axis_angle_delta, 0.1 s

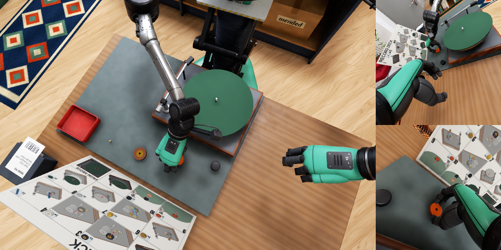R 677 50 878, 0 0 -100, 100 -8 0, 30, tips 15 24 124, 24 69 125, 6 69 125, -10 40 61, -21 39 55. L 580 360 1041, 1 -1 -100, -27 96 -1, 42, tips 15 -18 125, 23 -75 125, 6 -75 125, -10 -40 66, -21 -39 60. Base. Camera 745 163 1588, -25 -18 -95, -40 92 -6

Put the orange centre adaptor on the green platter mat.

right position: -0.1 0.1 1.4; rotation: 0.14 0.99 0.05 0.2; gripper: 1.5; thumb: 0.0 0.8 -0.1; index: 0.0 -0.5 -0.1; middle: 0.0 -0.5 -0.1; ring: 0.0 0.0 -0.3; little: 0.0 0.0 -0.2
left position: 0.0 0.0 0.0; gripper: 4.2; thumb: 0.0 0.0 0.0; index: 0.0 0.0 0.0; middle: 0.0 0.0 0.0; ring: 0.0 -0.1 0.0; little: 0.0 0.0 0.0
base: 0.0 0.0 0.0
